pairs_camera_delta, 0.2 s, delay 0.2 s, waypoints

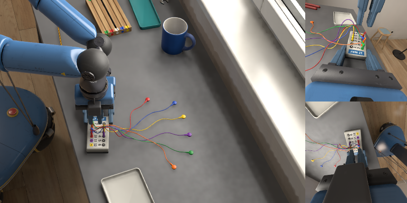R -153 44 1354, -7 58 82, -99 2 -10, 13. L -154 52 1442, 1 97 -25, -100 0 -7, 60. Camera 1205, 6 -61 -79

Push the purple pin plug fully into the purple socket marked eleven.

R: position x=+15 y=+32 z=-6 rotation rx=-3.5 ry=+12.9 rz=+16.5 grip=+3 | L: position x=-2 y=+5 z=+8 rotation rx=+0.9 ry=-0.1 rz=+0.1 grip=-10
